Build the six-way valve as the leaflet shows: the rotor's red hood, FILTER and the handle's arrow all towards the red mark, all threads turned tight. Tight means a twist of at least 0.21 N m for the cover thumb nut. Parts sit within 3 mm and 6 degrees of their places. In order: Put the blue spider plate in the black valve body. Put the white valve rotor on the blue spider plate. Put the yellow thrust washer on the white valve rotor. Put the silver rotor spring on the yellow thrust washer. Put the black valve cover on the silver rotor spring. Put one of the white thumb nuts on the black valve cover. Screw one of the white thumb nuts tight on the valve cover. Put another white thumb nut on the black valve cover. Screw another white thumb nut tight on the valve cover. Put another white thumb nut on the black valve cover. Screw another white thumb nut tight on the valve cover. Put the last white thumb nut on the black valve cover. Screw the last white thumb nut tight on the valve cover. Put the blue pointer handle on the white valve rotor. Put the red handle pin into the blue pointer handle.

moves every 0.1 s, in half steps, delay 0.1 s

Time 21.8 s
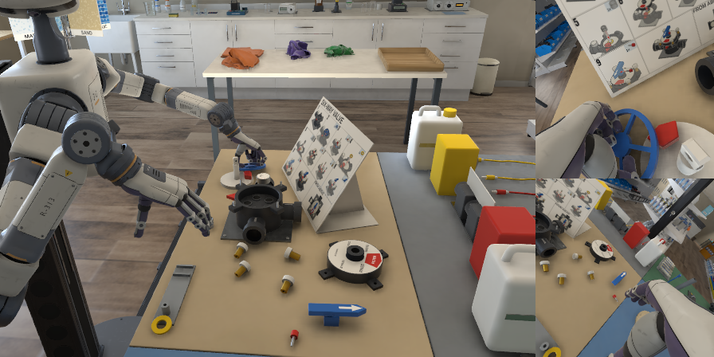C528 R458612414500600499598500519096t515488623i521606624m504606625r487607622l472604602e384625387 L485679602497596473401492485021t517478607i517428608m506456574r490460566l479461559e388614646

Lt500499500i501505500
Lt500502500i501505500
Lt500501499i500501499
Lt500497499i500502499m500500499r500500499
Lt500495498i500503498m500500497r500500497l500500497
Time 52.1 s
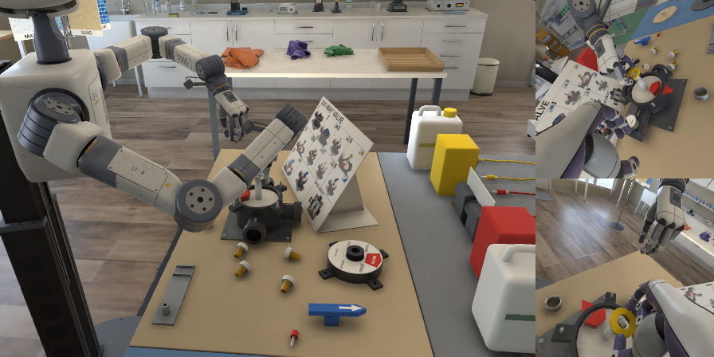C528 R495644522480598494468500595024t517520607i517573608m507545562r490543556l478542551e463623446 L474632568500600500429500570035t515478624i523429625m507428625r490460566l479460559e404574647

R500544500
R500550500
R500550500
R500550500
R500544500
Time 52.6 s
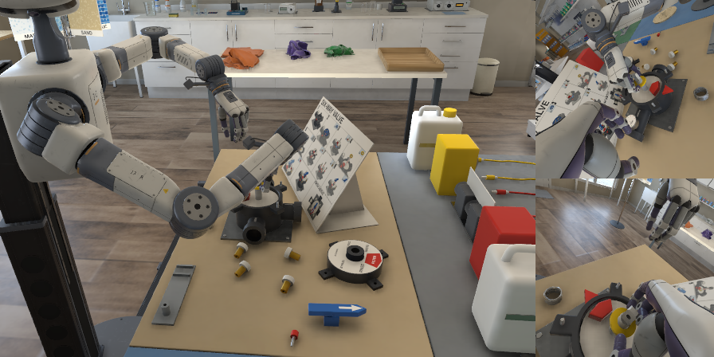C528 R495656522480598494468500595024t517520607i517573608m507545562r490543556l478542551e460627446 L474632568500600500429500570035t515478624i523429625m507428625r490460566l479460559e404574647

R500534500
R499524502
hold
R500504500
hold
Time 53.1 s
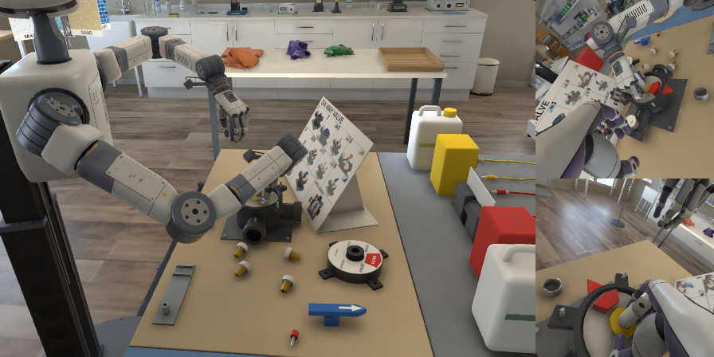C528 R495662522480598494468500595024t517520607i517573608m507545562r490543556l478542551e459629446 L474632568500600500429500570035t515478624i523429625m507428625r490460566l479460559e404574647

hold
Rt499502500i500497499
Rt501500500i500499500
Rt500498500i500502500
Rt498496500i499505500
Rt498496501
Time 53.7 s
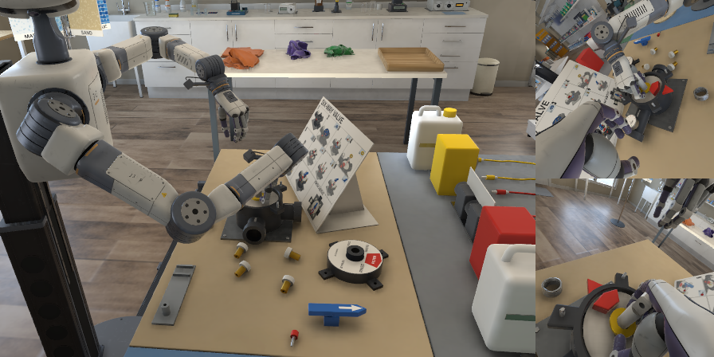C528 R495662522480598494468500595027t517518607i516575608m507545562r490543556l478542551e459629446 L474632568500600500429500570035t515478624i523429625m507428625r490460566l479460559e404574647

Rt500497500m500499504r500499502l500499501
Rt501499500m500498507r500498506l501498505
Rm500499509r500499504l500499504
R500490500r500497504l501498504
R500472500m500501505r500498504l501498503
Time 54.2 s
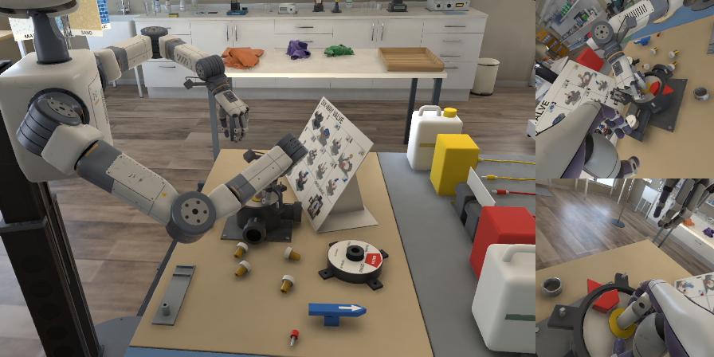C528 R495662522480598494468500595030t516516607i516578608m507543571r490541561l478540555e459629446 L474632568500600500429500570035t515478624i523429625m507428625r490460566l479460559e404574647

R500446500
R500422500l500500502
R500410500r500501502
R500406500
R500420500l500500501
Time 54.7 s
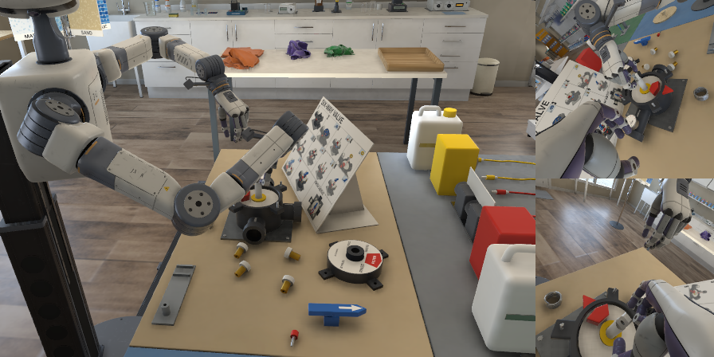C528 R495643522480598494468500595030t516516607i516578608m507544574r490540565l478539558e463622446 L474632568500600500429500570035t515478624i523429625m507428625r490460566l479460559e404574647

R500440500r500500501
R500466500
R500484500
hold
hold
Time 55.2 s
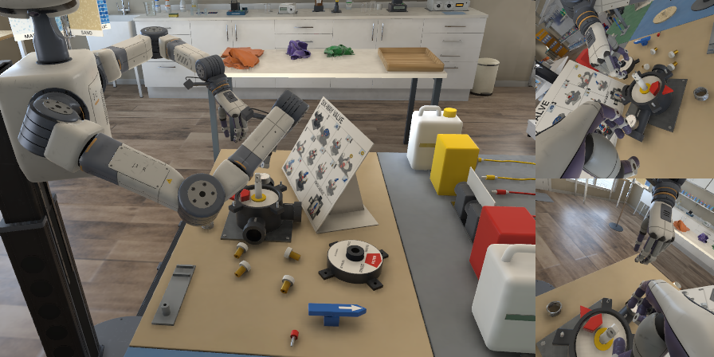C528 R495634521480598494468500595030t516516607i516578608m507544574r490540566l478539559e465619447 L474632568500600500429500570035t515478624i523429625m507428625r490460566l479460559e404574647

hold
Rt500500501i500501502m500500501
Rt501496508i500507510m499500512
Rt503487514i503517516m498510532
Rt499478515i503525513m499539547
Rt497477508i505517507m501559538
Rt500485502i506506502m502545519
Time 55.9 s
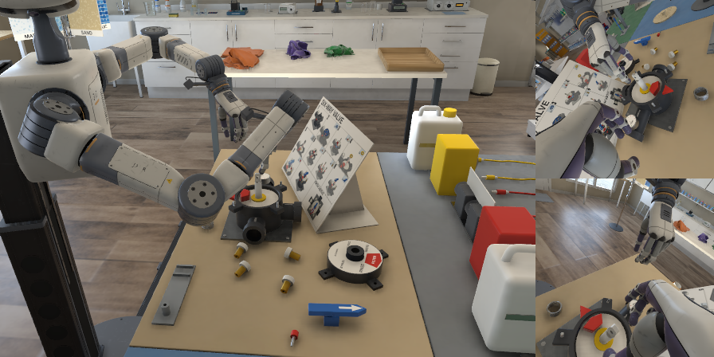C528 R495634522480598494468500595081t516494624i519604625m505577623r490540566l478539559e465619447 L474632568500600500429500570035t515478624i523429625m507428625r490460566l479460559e404574647

Rt499494499i505502500m501526502
Rt499498499m500511499
hold
hold
R483510497499506497500t500511501i500488501m500488500
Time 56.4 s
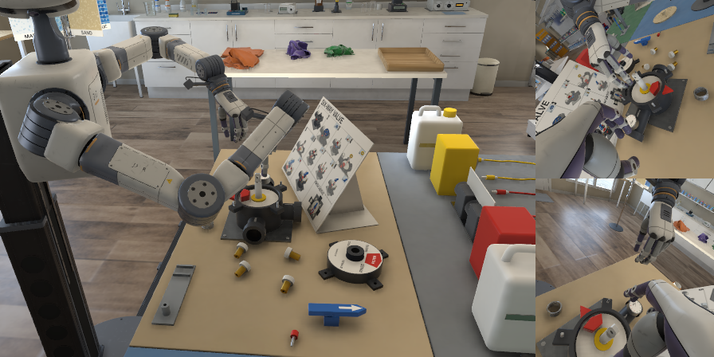C528 R495634522480598494468500595096t515488623i524605625m506606625r490540566l478539559e465619447 L474632568500600500429500570035t515478624i523429625m507428625r490460566l479460559e404574647

R462522494500514496500t500517502m500488500e478526459
R436538490501524491500t500516501i500489500m500488500
R418546486503530488500t500513500i500491499m500488500
R409544486502532485500t500505500i500490500m500488500
R412534488503530488500t500506500i500496500m500494500
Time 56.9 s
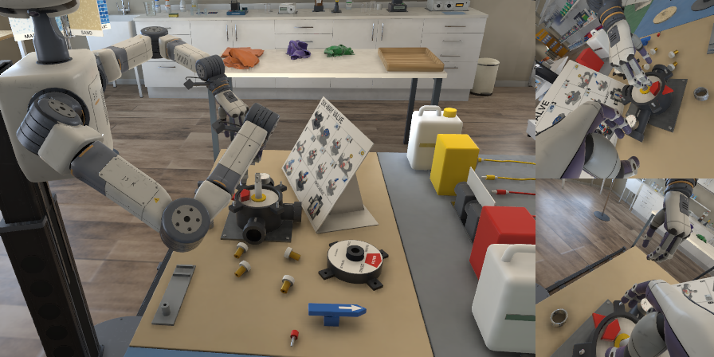C528 R479643519488599498489501599063t515508624i524586625m506586625r490540566l478539559e455629432 L474632568500600500429500570035t515478624i523429625m507428625r490460566l479460559e404574647

R424528490502526489500t500504500i500495500m500495500
R435530492501522491500t500505500i500499500m500499500
R446548493500518493500t500502500i500497500m500498500
R450568494500516493500t500503500m500498500
R453578493500516493500t500499500i501500500m500499500
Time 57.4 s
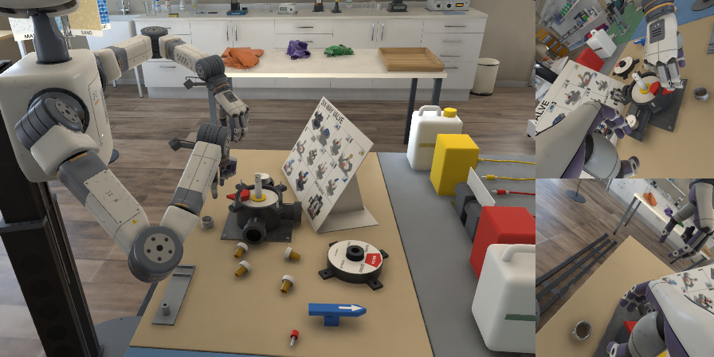C528 R462655517496600500508501600054t515513624i524582626m506582625r490540566l478539559e442637421 L474632568500600500429500570035t515478624i523429625m507428625r490460566l479460559e403574647

R456576495499516495500t500499500i500499500
R470562496500510496500t500499500
R485546498499504497500
R497524498
R502508501
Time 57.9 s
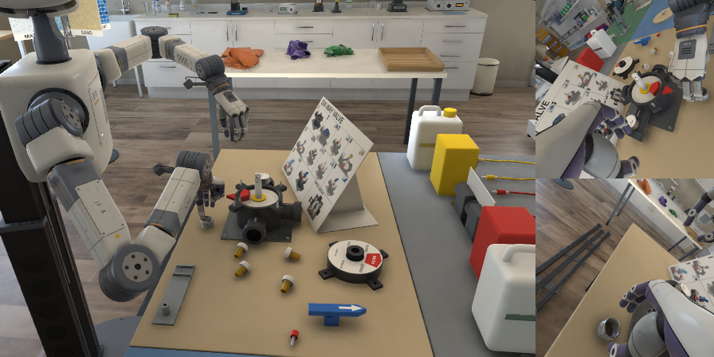C528 R456669516500600499516501599054t515512624i524581626m506581625r490540566l478539559e432642417 L474632568500600500429500570035t515478624i523429625m507428625r490460566l479460559e404574647

hold
hold
hold
R500520500502502501500
R500538500
R498542499
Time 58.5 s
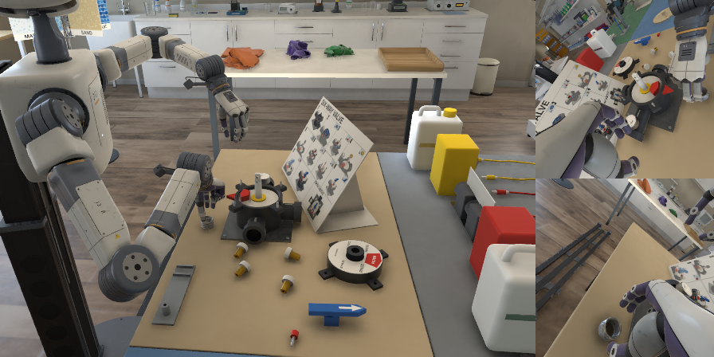C528 R456671516499600500517500599054t515512624i524581626m506581625r490540566l478539559e430643417 L474632568500600500429500570035t515478624i523429625m507428625r490460566l479460559e404574647

R500532500501500498500
R500520500
hold
hold
Rt500505500i500495500m500495500
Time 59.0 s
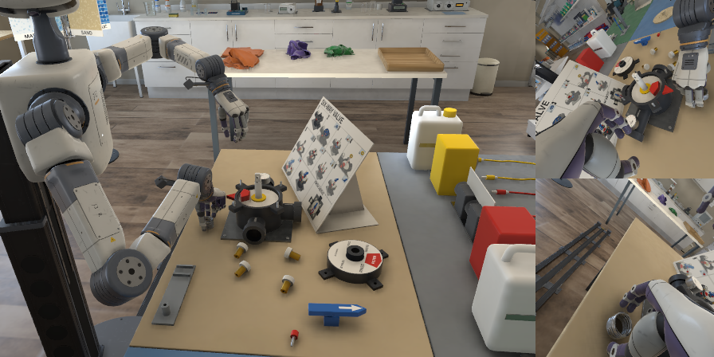C528 R456677516500600500517500599054t515512624i524581626m506581625r490540566l478539559e428644416 L474632568500600500429500570035t515478624i523429625m507428625r490460566l479460559e404574647

hold
Ri500495500m500495500
Rt500504500i500495500m500495500
Rt500504500i500494500m500495500
Rt500504500i500494500m500495500
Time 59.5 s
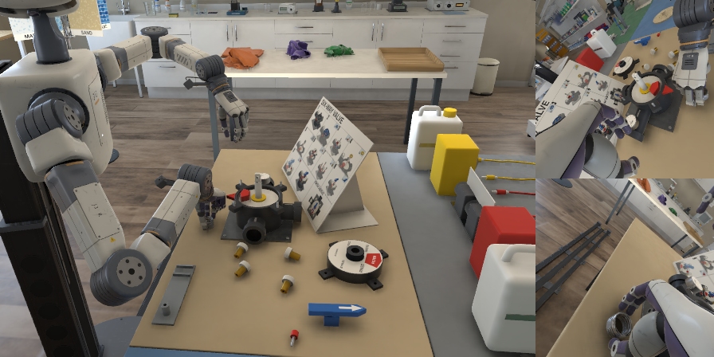C528 R456677516500600500517500599040t515519624i524573626m506573625r490540566l478539559e428644416 L474632568500600500429500570035t515478624i523429625m507428625r490460566l479460559e404574647

Rt500504500i500494500m500495500
Rt500504500i500494500m500495500
Rt499500500i500499500m500495500
Rt500501500i500498500m500499500
Rt500509499i499496499m500497499r500500499
Rt501516497i499492498m500495498r500500497l501501498
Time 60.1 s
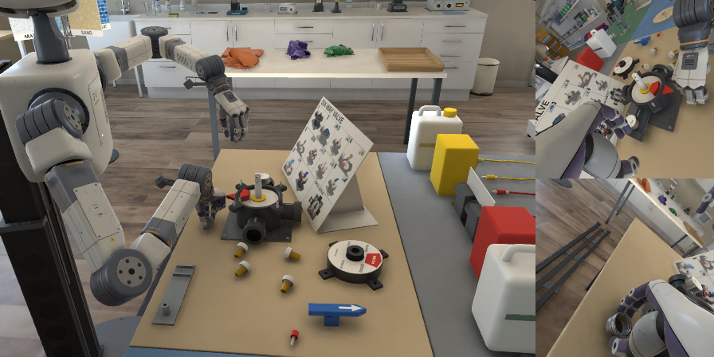C528 R456677516500600500517500599033t515520625i524568626m506568626r490540566l478539559e428644416 L474632568500600500429500570035t515478624i523429625m507428625r490460566l479460559e404574647

Rt502520495i499491497m500493497l501501497
Rm500492497r500500497
Rt502519495i499489497m500490496r500500497l501500498
Rm500490497r500500497l500500498
Rr500500497l500500498
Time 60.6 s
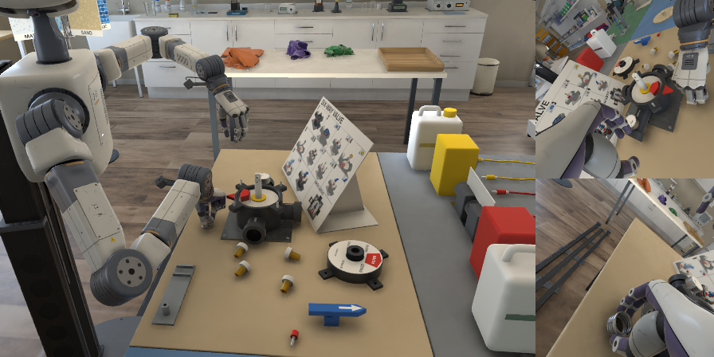C528 R456677516500600500517500599030t515523624i524567625m506568625r490540561l479540556e428644416 L474632568500600500429500570035t515478624i523429625m507428625r490460566l479460559e404574647

hold
R500492500r500501497l500501498
R500478500
R504454500
R511430502r500501498l500501498
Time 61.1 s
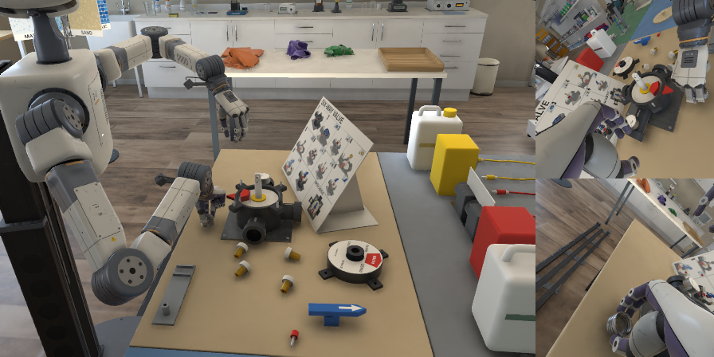C528 R456672516500600501517500599030t515522624i524567625m506568626r490541558l479541553e430643416 L474632568500600500429500570035t515478624i523429625m507428625r490460566l479460559e404574647

R521406503
R532384505
R538378506r499501499
R538384506
R536404505
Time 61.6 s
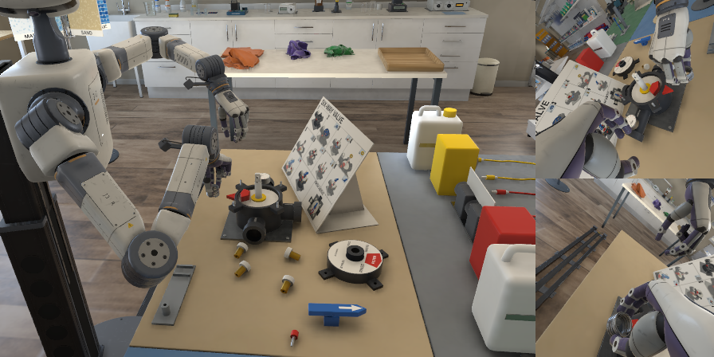C528 R464645518500600501517499599030t515522624i524567625m506568626r490542556l478541551e445634423 L474632568500600500429500570035t515478624i523429625m507428625r490460566l479460559e404574647

R535428504e544472531
R543454507
R560476508
R582486511
R599486514
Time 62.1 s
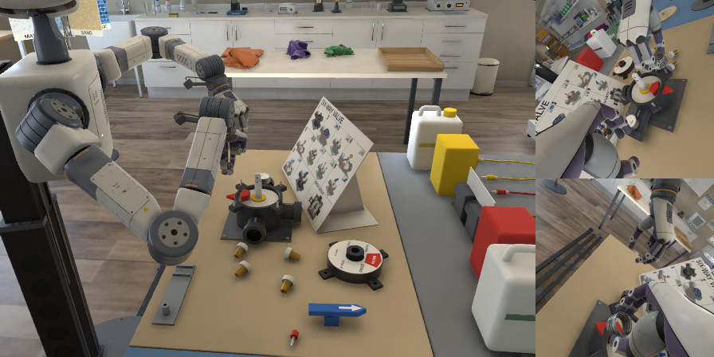C528 R478633519500600500517500599030t515522624i524567625m506568626r490542556l478541551e454628430 L474632568500600500429500570035t515478624i523429625m507428625r490460566l479460559e404574647

R594484514
R573488511
R545498506
R521512503
R507516500
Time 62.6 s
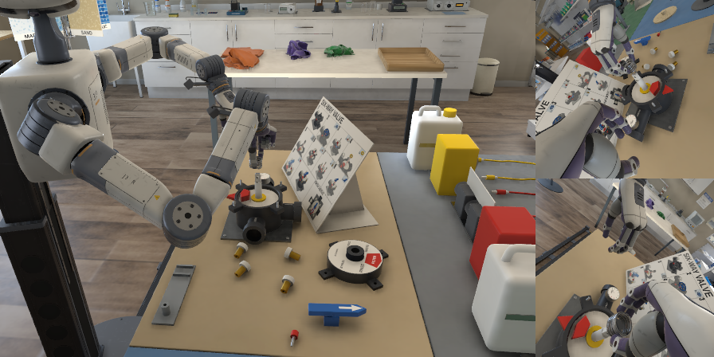C528 R494632522500600500517500599030t515522624i524567625m506568626r490542556l478541551e459624435 L474632568500600500429500570035t515478624i523429625m507428625r490460566l479460559e404574647

R501512498
Rt503519496r500501500
R499500502500498500500
hold
R500500500
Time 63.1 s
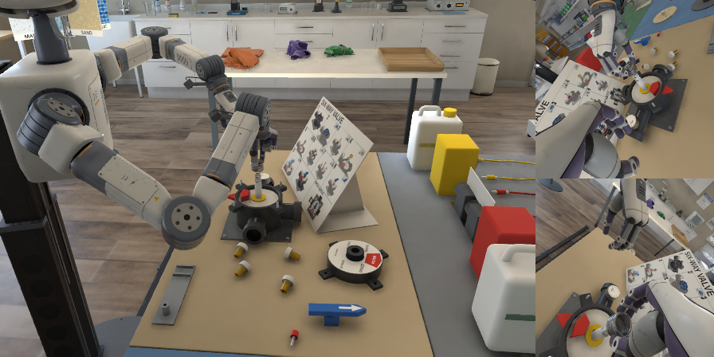C528 R494634522500600500516500599030t516522625i524567625m506567625r490543556l478541551e459625435 L474632568500600500429500570035t515478624i523429625m507428625r490460566l479460559e404574647

R500502500498500499500
R500508500497500494500
R497514501496500491500
R498522499497500494500
R500526500
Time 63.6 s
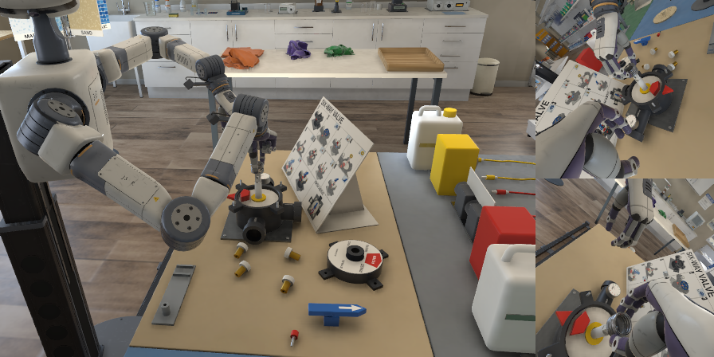C528 R494636522504600498516501599030t516522625i524567625m506567625r490543556l478541551e458626434 L474632568500600500429500570035t515478624i523429625m507428625r490460566l479460559e404574647

R500536500
R500544500
R500550500
R500550500
R500550500
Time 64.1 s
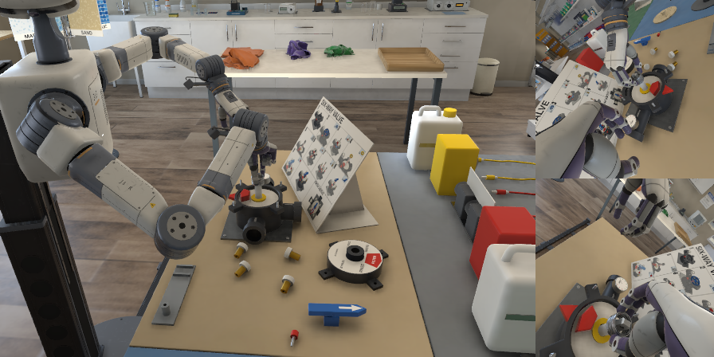C528 R494648522504600498516501599030t516522625i524567625m506567625r490543556l478541551e454630433 L474632568500600500429500570035t515478624i523429625m507428625r490460566l479460559e404574647

R500546500
R500536500
R500522500
R500510500
hold
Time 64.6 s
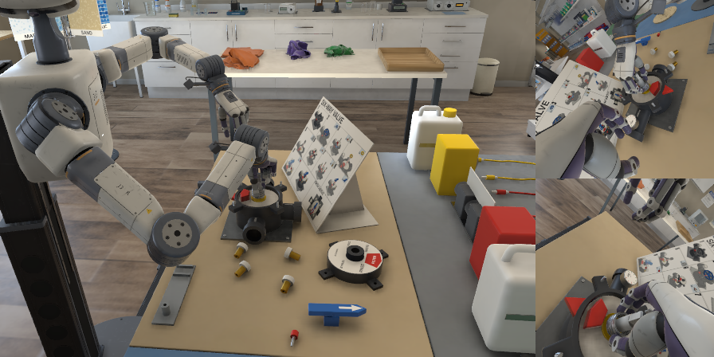C528 R494655522504600498516501599030t516522625i524567625m506567625r490543556l478541551e452633432 L474632568500600500429500570035t515478624i523429625m507428625r490460566l479460559e404574647

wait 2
Rt500510498i499495499m500495498
Rt501500500i500499500m500499500
Rt500498500i500502500m500502500
Rt500496500i500504500m500504500
Rt499493500i500510500m500511500r500499502l500499501
Rm500509500r500498504l500499504
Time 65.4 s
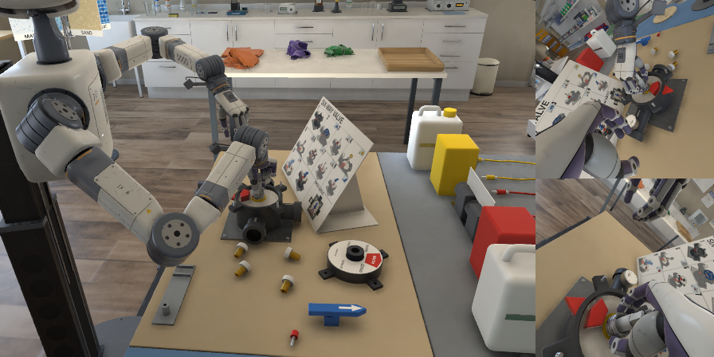C528 R494655522504600498516501599037t516519625i524570626m506570626r490543556l478541551e452633432 L474632568500600500429500570035t515478624i523429625m507428625r490460566l479460559e404574647

Rt499498500m500506500r500499503l500499503
Rt499501500i499501500m500501500r500499506l501499505
R500488500l501499504
R500468500t500502500r500499505l501499504
R500440500r500500502
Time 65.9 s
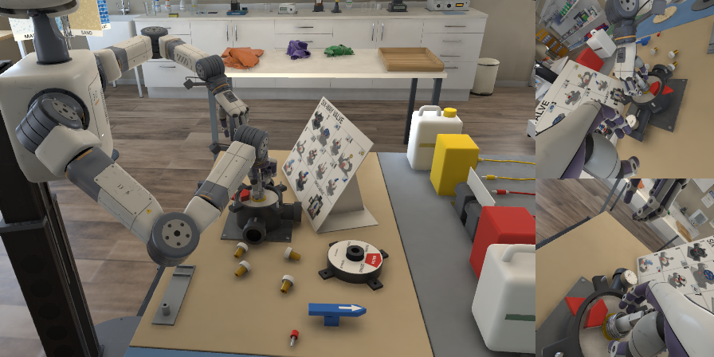C528 R494654522504600498516501599047t515515625i524577626m506578626r490541563l479539557e453632433 L474632568500600500429500570035t515478624i523429625m507428625r490460566l479460559e404574647

R499416502r500500502l500500502
R500414500
R500430500
R500458500
R500482500
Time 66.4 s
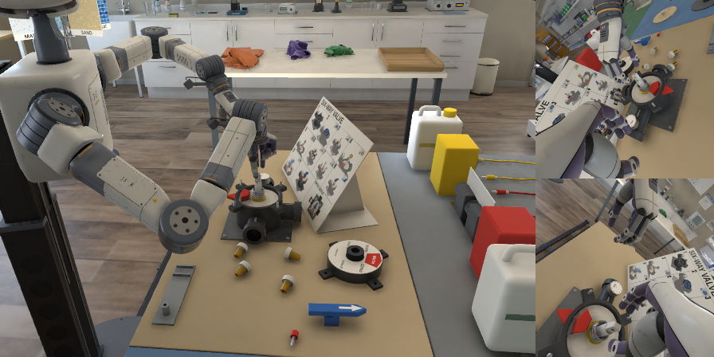C528 R494635522505600498516501599046t515516625i523577626m506578626r490541566l478539560e459625435 L474632568500600500429500570035t515478624i523429625m507428625r490460566l479460559e404574647

hold
hold
hold
R510500492500512500500t500492500i500508500m500508500
R520500482500526500500
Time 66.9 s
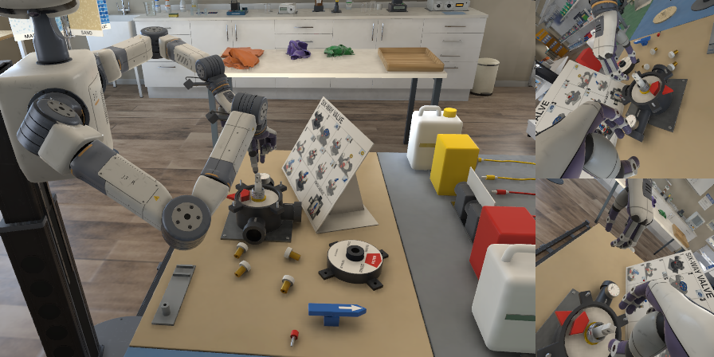C528 R495634521504600498518501598049t515515625i523578626m506579626r490541566l478539560e459625434 L474632568500600500429500570035t515478624i523429625m507428625r490460566l479460559e404574647

R534502469500542500500
R547502460500556500500
R555502454502566501500
R559500451502572501500
R561500448500574500500
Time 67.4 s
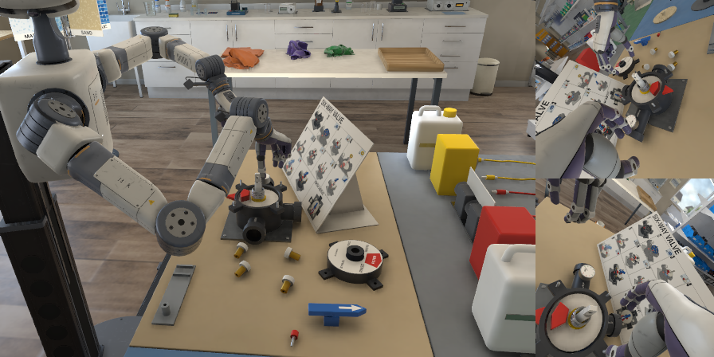C528 R507635511502600497563501577062t515509625i523585626m506585626r490541566l478539560e457625430 L474632568500600500429500570035t515478624i523429625m507428625r490460566l479460559e404574647

R561500448500574500500
R561502448500576500500
R563502449500576500500
R563502449500574500500
R561502448500574500500
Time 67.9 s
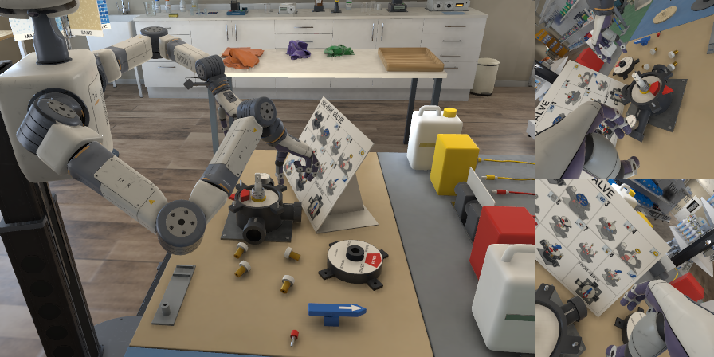C528 R522635498500600498598501522062t515508625i523585626m506585626r490541566l478539560e458624432 L474632568500600500429500570035t515478624i523429625m507428625r490460566l479460559e404574647

R561502448500576500500
R561504448500574500500
R561514448500574500500
R561530448500576500500
R560550450500576500500
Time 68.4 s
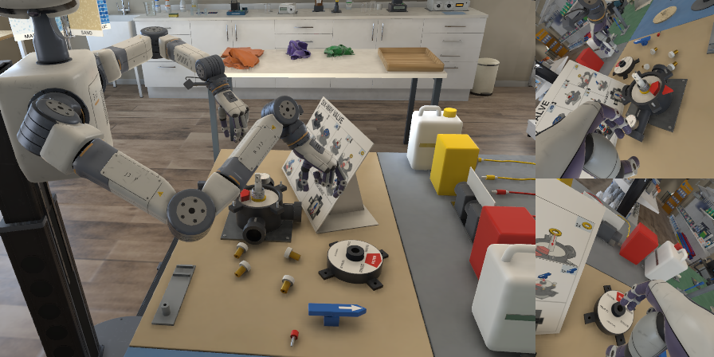C528 R538638484498600500590501456062t515508625i523585626m506585626r490541566l478539560e462622441 L474632568500600500429500570035t515478624i523429625m507428625r490460566l479460559e404574647

R562566451498574499500
R562576451498574499500
R559578451499570497500
R548568459499560497500
R537556469498546499500
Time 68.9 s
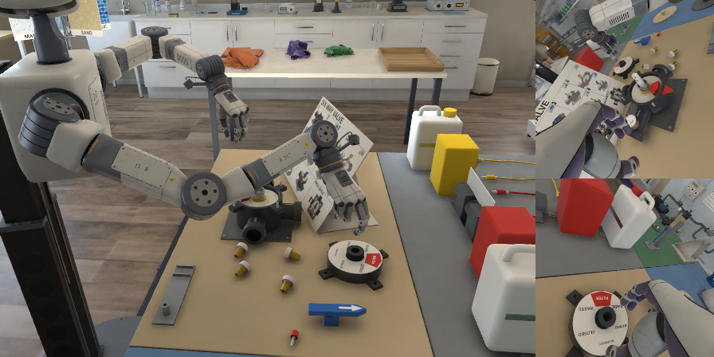C528 R553656471499600501547501412062t515508625i523585626m506585626r490541566l478539560e467618457 L474632568500600500429500570035t515478624i523429625m507428625r490460566l479460559e404574647

R522544483498528499500
R509536493498514499500
R503520499
hold
R500500500
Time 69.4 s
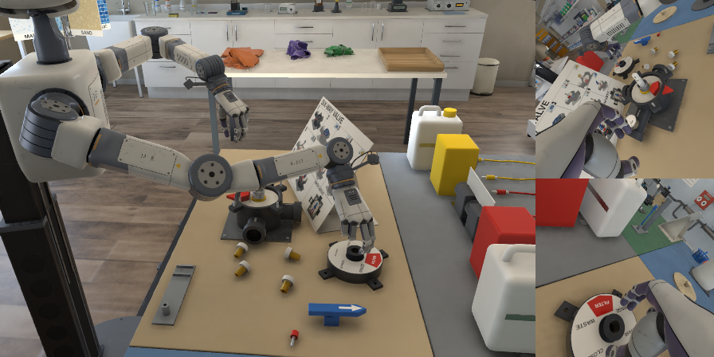C528 R556663469500600500535500406062t515508625i523585626m506585626r490541566l478539560e469614463 L474632568500600500429500570035t515478624i523429625m507428625r490460566l479460559e404574647

hold
hold
R500520500
R500538500
R497544501502500501500
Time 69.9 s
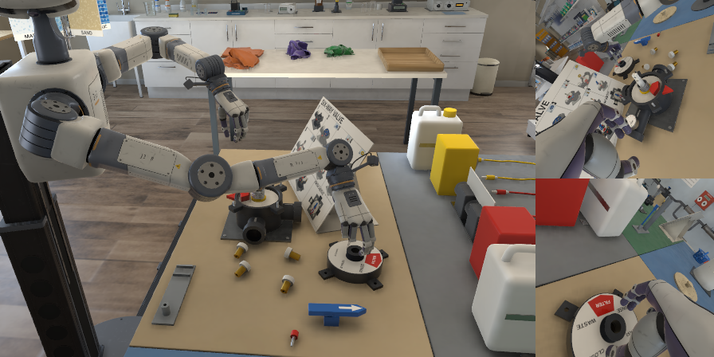C528 R556667469500600500535500406062t515508625i523585626m506585626r490541566l478539560e468615464 L474632568500600500429500570035t515478624i523429625m507428625r490460566l479460559e404574647

R499532502
R498518499
hold
R500500500
Rt500503500i500496500m500495500
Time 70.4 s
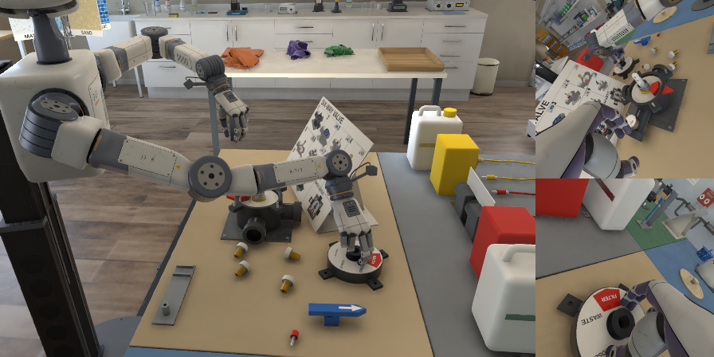C528 R556671469500600501535501406062t515508625i523585626m506585626r490541566l478539560e468615465 L474632568500600500429500570035t515478624i523429625m507428625r490460566l479460559e404574647

hold
Rt500504500i500496500m500495500
Rt500503500i500495500m500494500
Rt500504500i500495500m500494500
Ri500495500m500494500
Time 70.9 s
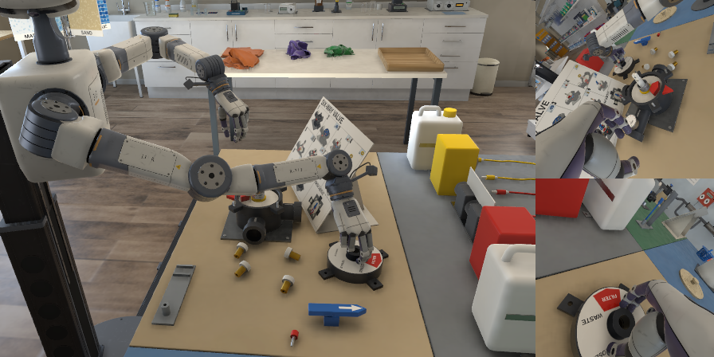C528 R556671469500600501535501406050t515513625i523578626m506577626r490541566l478539560e468615465 L474632568500600500429500570035t515478624i523429625m507428625r490460566l479460559e404574647

Rt500504500i500494500m500494500
Rt500504500i500494500m500500499
Rt500505500i500494500
Rt500505500i500494500
Rt500501499i500498499m500499500
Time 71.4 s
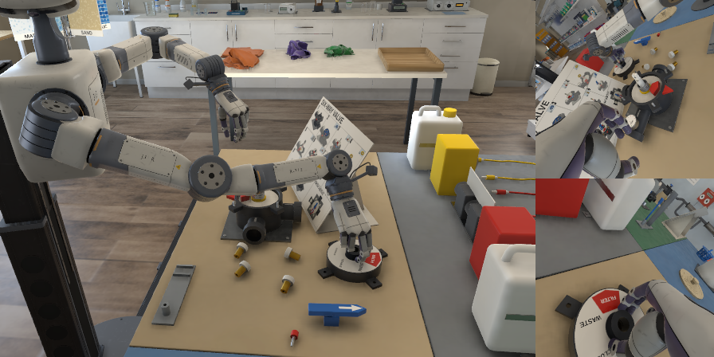C528 R556671469500600501535501406041t515518625i524571626m506576625r490541566l478539560e468615465 L474632568500600500429500570035t515478624i523429625m507428625r490460566l479460559e404574647

Rt500508499i500495499m500496500r500500499l501500499
Rt501515497i499492498m500492499r500500497l501500497
R500500500t501521496i499489498m500491498
Rr500500497l501500497
Rt501516497m500494498r500500497l501500497
hold
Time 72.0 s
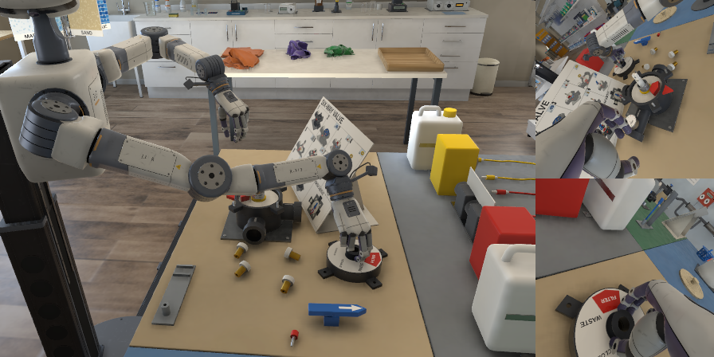C528 R556671469500600501535501406037t515520624i524571626m506572625r490540562l479539556e468615465 L474632568500600500429500570035t515478624i523429625m507428625r490460566l479460559e404574647

Rt502516497r500500497l500500498
Rr500501497l500500498
hold
R500492500r500501497l500501498
R500480500
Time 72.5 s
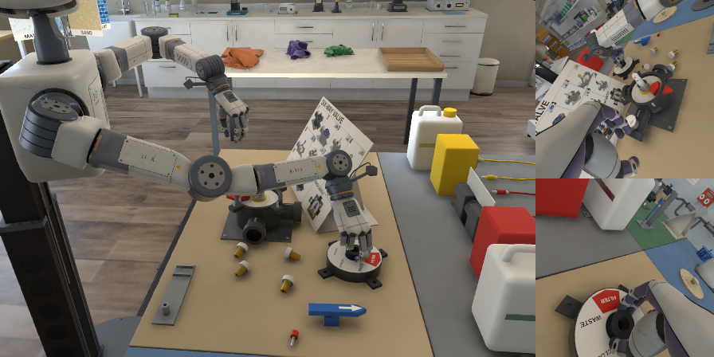C528 R556671469500600501535501406037t515519625i524571626m506572625r490541558l479539553e468615465 L474632568500600500429500570035t515478624i523429625m507428625r490460566l479460559e404574647

R499460502500494500500
R491442507500486500500r499501499l500501499e496510460
R482426515500472500500t502517496m500494498e489518440
R470416524500452500500t502520495i498489497m500493498r500502499l500501499
R459408534500438500500t502523494i498487496m499491497
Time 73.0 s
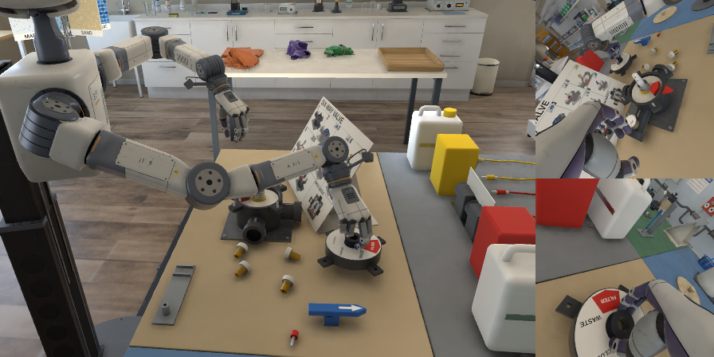C528 R553658471500600500548500412037t515520624i524571626m506572625r490542556l478541551e466619454 L474632568500600500429500570035t515478624i523429625m507428625r490460566l479460559e403574647

R454402538500430500500
R452400541500426500500t502522495
R452404541502422501500i498487497
R452416541502422501500
R453430540500424500500e495486458
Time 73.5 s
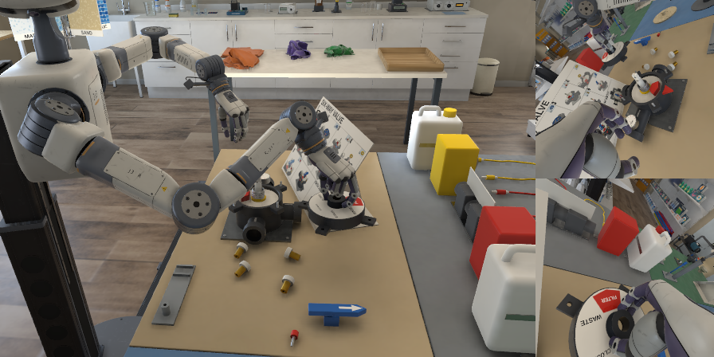C528 R541634481500600500591500458036t516520624i524571625m506571625r490543556l478541551e463620439 L474632568500600500429500570035t515478624i523429625m507428625r490460566l479460559e403574647

R452446541500424500500e495488462
R452460541502424501500e493492465
R452474541502424501500
R455486541502424501500
R455494541502424501500
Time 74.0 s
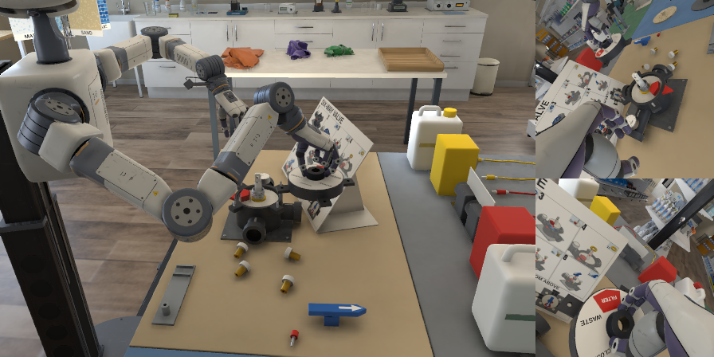C528 R529624491500600499597500523036t516520624i524571625m505571625r490543556l478541551e461619431 L474632568500600500429500570035t515478624i523429625m507428625r490460566l479460559e404574647

R454498542502424501500
R451498543502424501500
R452498541503424499500
R455496541503424499500
R455498541502424501500
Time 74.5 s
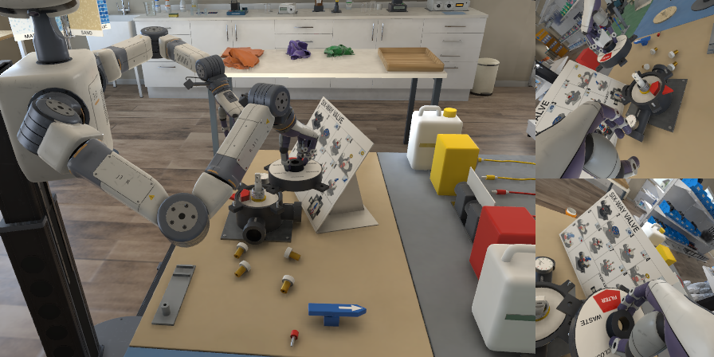C528 R517624502500600499562501579036t516520624i524571625m505571625r490543556l478541551e460620430 L474632568500600500429500570035t515478624i523429625m507428625r490460566l479460559e404574647

R454498542502424501500
R453500544502424501500
R454500542500426500500
R452502541500426500500
R453502540500426500500
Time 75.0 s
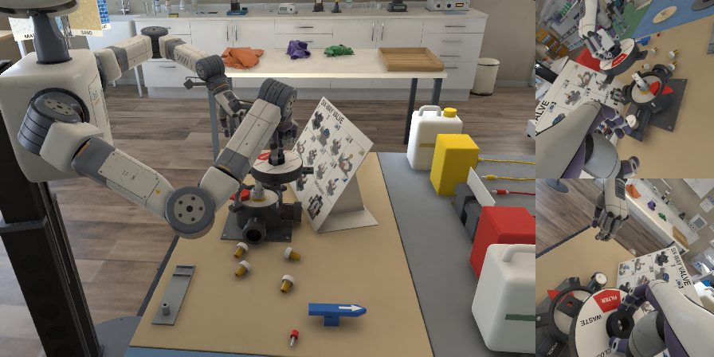C528 R505624512501600499499501600036t516520624i524571625m505571625r490543556l478541551e464618438 L474632568500600500429500570035t515478624i523429625m507428625r490460566l479460559e404574647

R453502540502428501500
R461500535500436500500e519478539
R469500528500450500500e518468520
R480504518500468500500e513472505
R488516509499484502500e505486496
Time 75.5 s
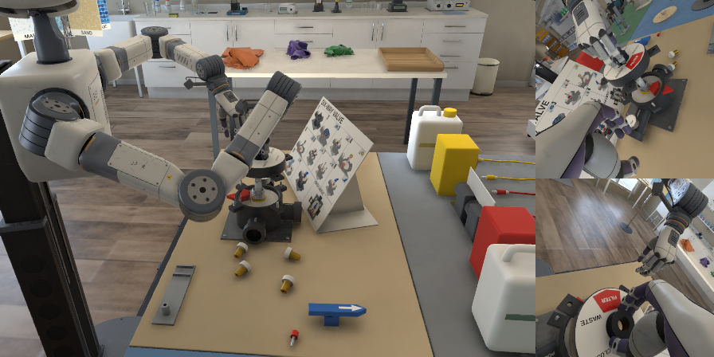C528 R495625521501600499447501585036t516520624i524571625m505571625r490543556l478541551e468613446 L474632569500600500429500570035t515478624i523429625m507428625r490460566l479460559e404574647

R495518501499494502500e500498493
R498510499e499500495
hold
R500500500
hold
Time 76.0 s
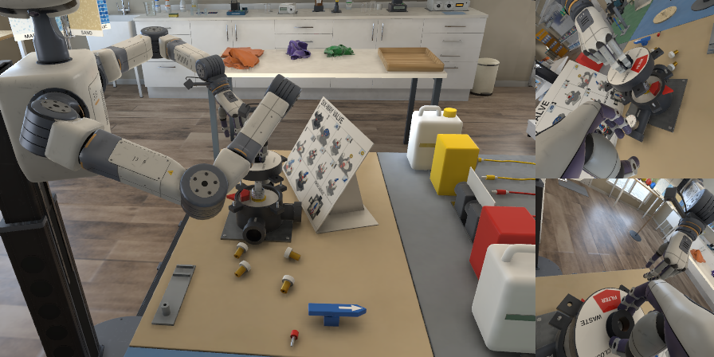C528 R494628522500600499443501582036t516520624i524571625m505571625r490543556l478541551e468612445 L474632568500600500429500570035t515478624i523429625m507428625r490460566l479460559e404574647

R500500500t501522495i498486497m501491498
R501514498500498500500
R501530498498494499500
R501542498
R500542500
R500540500
